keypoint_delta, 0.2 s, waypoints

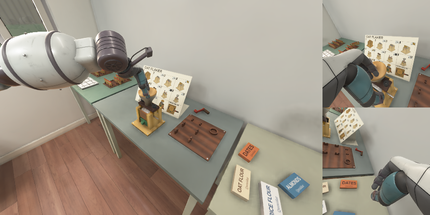R 556 259 259, 3 100 1, -14 0 99, 4, tips 21 46 153, 30 70 154, 6 71 155. L -70 282 502, 32 94 8, 19 2 -98, 48, tips 22 -24 153, 30 -91 155, 6 -93 154. Base. Head 22 37. Camera 573, 0 60 80, 100 0 0

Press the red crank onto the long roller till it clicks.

R501500500500500496498500505t500499500i500499500m500501500 L558498511487503492504503485t500498501i500501500m500501500 B500500500 E499500
